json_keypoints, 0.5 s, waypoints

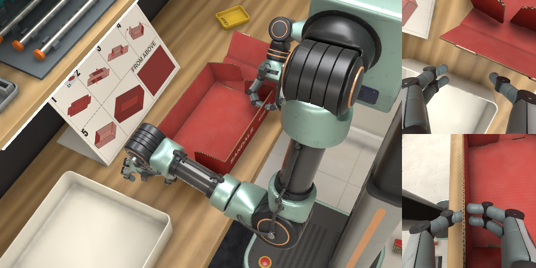R 281 -89 53, -7 67 -74, 99 -4 -13, 0, tips 0 -10 129, 12 4 129, -12 6 130. L 431 283 119, 20 -13 -97, -94 -29 -16, 70, tips 0 44 144, 12 -43 145, -12 -43 145. Base. Camera -25 732 1202, 31 -48 -82, -88 -47 -5
{"right": {"points": [288.8, -169.3, 141.3, 270.8, -88.3, 54.0, 290.6, -89.2, 51.4], "thumb": [0.0, -10.4, 128.9], "index": [11.5, 4.4, 128.9], "middle": [-11.5, 5.8, 130.3]}, "left": {"points": [407.4, 298.0, 235.6, 389.0, 269.4, 112.0, 474.0, 295.7, 126.1], "thumb": [0.0, 43.9, 144.0], "index": [11.5, -43.3, 144.9], "middle": [-11.5, -43.3, 145.2]}, "base": [0.0, 0.0, 0.000]}

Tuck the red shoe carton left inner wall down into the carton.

{"right": {"points": [288.8, -168.9, 137.3, 270.3, -87.6, 50.5, 290.2, -88.5, 47.7], "thumb": [0.0, 4.3, 118.8], "index": [11.5, -2.6, 124.5], "middle": [-11.5, -6.6, 123.3]}, "left": {"points": [413.1, 284.2, 239.5, 393.9, 237.9, 121.6, 470.9, 283.7, 125.2], "thumb": [0.0, 43.6, 144.3], "index": [11.5, -43.2, 144.9], "middle": [-11.5, -43.2, 145.3]}}
